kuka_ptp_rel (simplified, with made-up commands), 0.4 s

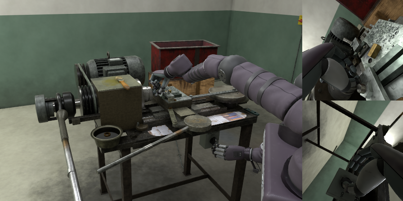R joints 109 86 28 127 -76 -58 -139, 365 -423 681, 69 -69 -21, 71 71 0, 40, tips 15 15 139, 21 69 141, 4 69 140, -12 70 136, -27 73 121. L joints -44 87 3 43 -73 26 44, 712 -380 963, 39 8 -92, -66 72 -22, 1, tips 15 -29 139, 15 -55 140, 7 -35 80, -9 -32 70, -22 -32 63. Torso joints 573. Camera 248 808 1439, 35 -86 -38, -92 -38 0

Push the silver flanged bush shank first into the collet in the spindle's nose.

R: GRIP(39.7)
L: PTP_REL {A1 0.09, A2 0.02, A3 0.15, A4 -0.15, A5 0.06, A6 0.07, A7 -0.26}
L: GRIP(1.7)
